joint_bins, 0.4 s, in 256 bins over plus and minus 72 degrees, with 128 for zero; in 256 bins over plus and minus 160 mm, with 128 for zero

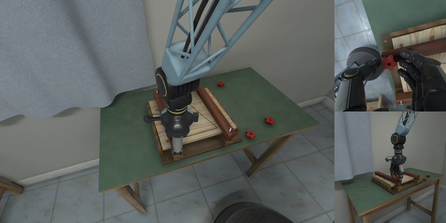R joints -40 32 -27 123 29 31 27, 570 162 890, 0 0 -100, 82 -57 0, 49, tips 0 -38 176, 30 34 178, 0 35 178, -30 34 178. Torso joints 503. Base. Camera 330 337 1385, 58 -34 -74, -56 -83 -5

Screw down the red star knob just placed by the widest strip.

130 132 128 119 127 133 129 81 128 128 128 128 128 128 128 128 128 128 128 128 128 128 128 128
